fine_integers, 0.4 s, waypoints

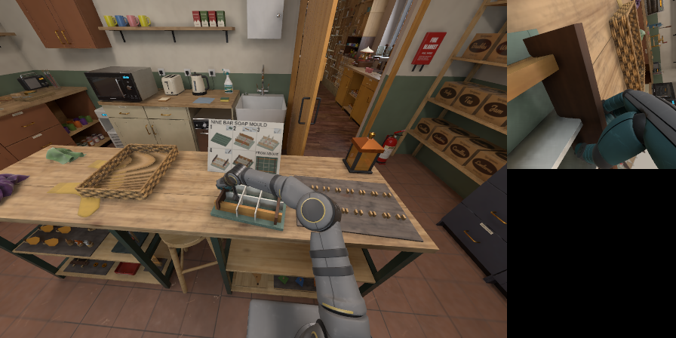R 588 337 61, 45 -14 -88, 19 98 -6, 15, tips 11 26 104, 19 54 104, 4 54 102. Base. Head 5 39. Camera 26 166 646, 78 6 -63, 8 -100 0
58769,33719,6069,2336,26471,-1400,1520,1080,2627,10377,1940,5400,10380,412,5415,10209,0,0,0,800,6798

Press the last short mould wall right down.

58758,33721,11985,2342,26478,-1401,2231,1230,2158,10479,1825,5741,10498,311,5680,10489,1,3,0,774,6798
